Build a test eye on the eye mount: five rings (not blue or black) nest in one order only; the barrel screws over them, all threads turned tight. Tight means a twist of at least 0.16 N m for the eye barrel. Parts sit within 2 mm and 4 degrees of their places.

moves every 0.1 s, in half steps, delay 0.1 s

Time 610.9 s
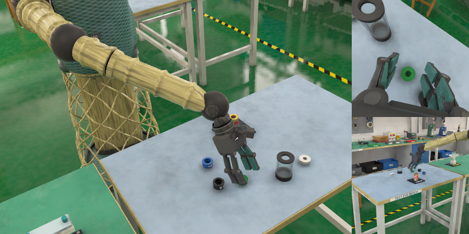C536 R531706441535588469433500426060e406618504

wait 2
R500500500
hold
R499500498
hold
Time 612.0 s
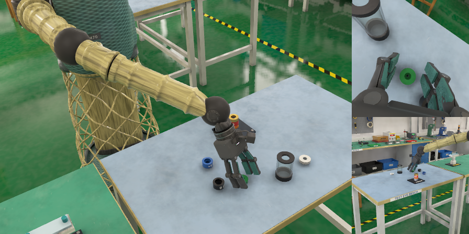C536 R531709440535588469433500426057e407620504

hold
hold
hold
R500484504
R502460511500498500500
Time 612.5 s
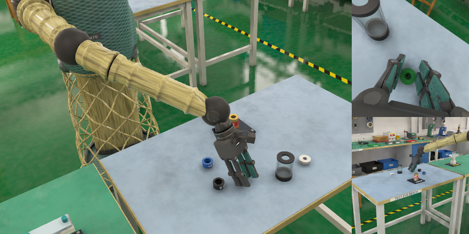C536 R531709440535588469433500426034e407620504

R505444529500494500500
R511442558500492500500
R516454583500490500500
R520468595501490502500
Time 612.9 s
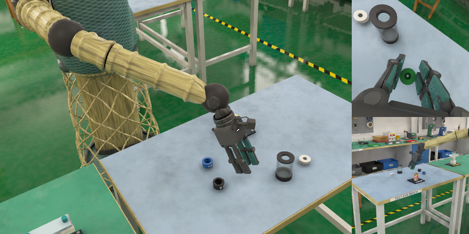C536 R533699447536588469436500423034e405611504

R522478598503490501500e508452514
R521482599503488501500
R519484600500488500500
R520484602500488500500
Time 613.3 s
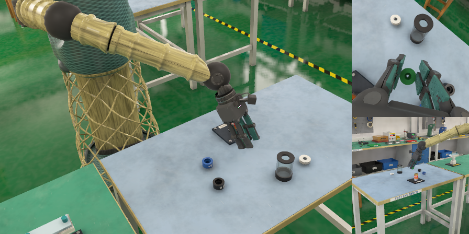C536 R537693469538588473442500418034e406599506

R522484601503490501500
R521484599503490501500
R518486587500492500500
R514488568500494500500
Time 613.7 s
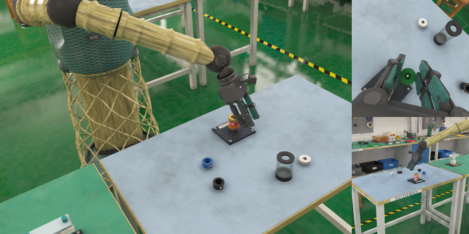C536 R542690491540588476449500414034e409591510

R507494544
R503498517
hold
R500498500
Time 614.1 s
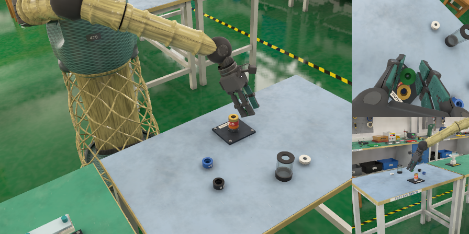C536 R544689501541588477451500413034e411588513

hold
hold
R487500505
R474502511
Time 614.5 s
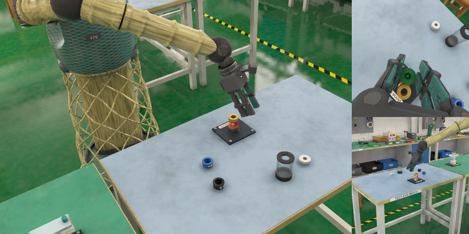C536 R543688501541588477451500413034e411588513

R466502513
R463506517e483474498
R470510515
R478510510
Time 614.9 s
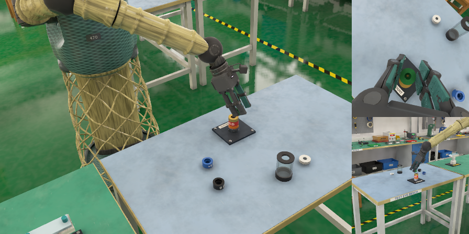C536 R536690504541588477451500413034e408583512

R489512504
R496512500
R498512501
R499510503
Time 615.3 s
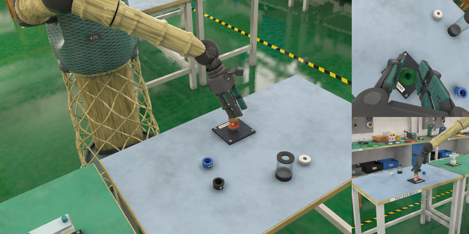C536 R534692505541588477451500413034e407582512

R500510500
R500510500
hold
hold
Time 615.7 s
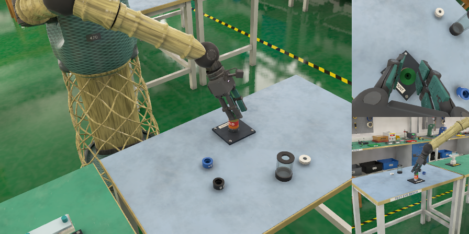C536 R534694505541588477451500413034e407583512

R500502500500500500526
hold
hold
hold
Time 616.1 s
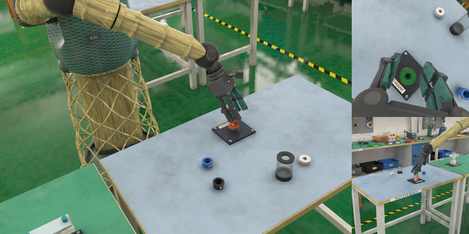C536 R534695505541588477451500413061e407584512

R500496500
R500480500
R499462498
R498444489
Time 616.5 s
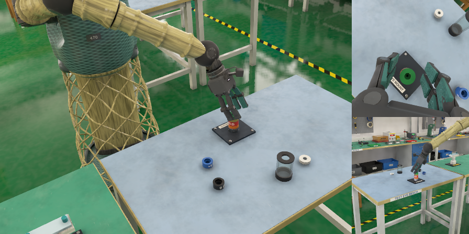C536 R534692505541588477451500413061e407583512

R500436479
R499446466
R497464460
R498484473
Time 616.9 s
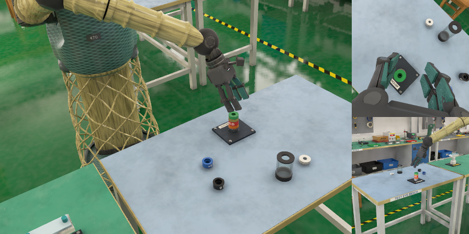C536 R533679500541588477451500413061e402578511

hold
hold
hold
hold
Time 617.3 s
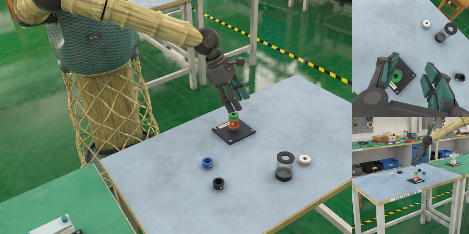C536 R533678498541588477451500413061e400579509

B507500504
B518500511
R501504495 B529500518
B540501525
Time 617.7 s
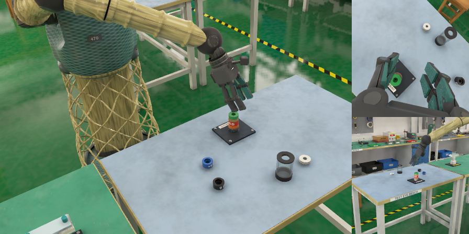C536 R538678496542588478453500412061e403579506

R502502499 B548501530
B553502532
R502500499 B556502534
B556502532
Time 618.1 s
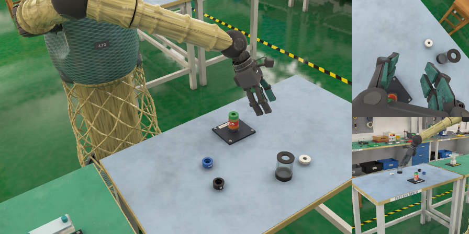C536 R558678490544588482462500407061e422579489

B552501530
B544501526
B535501522
B524501515
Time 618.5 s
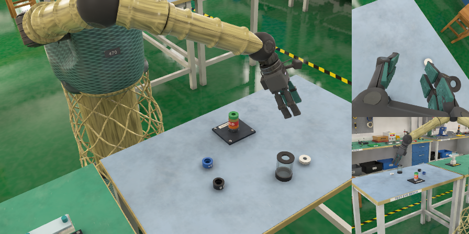C536 R577679485545588486470500405061e443579471

R497498502 B512500506
hold
R497494502
hold
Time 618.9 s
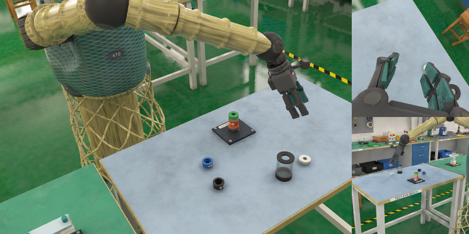C536 R581678484545588487472500404061e449579466

hold
hold
hold
hold
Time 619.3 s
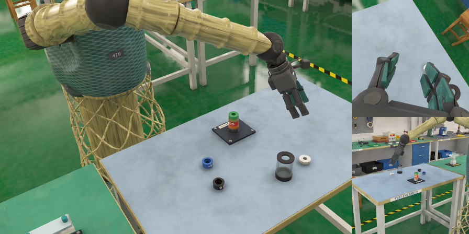C536 R581678484545588487472500404061e449579466

hold
R501516481500502500500
R501532462500504500500
R503548445501508502500
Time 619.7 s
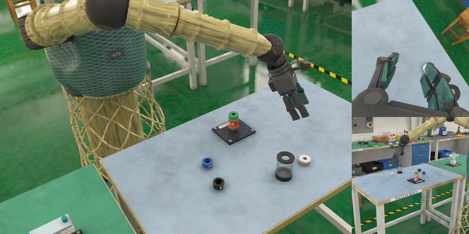C536 R581680481545588486471500404061e449580466

R502558436501510502500
R503560433500512500500
R503558433498512501500
R502550443498508501500
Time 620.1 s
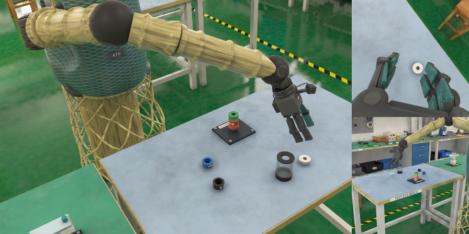C536 R582693467543589483463500407061e450590463

R502538455500506500500
R500520477
hold
hold
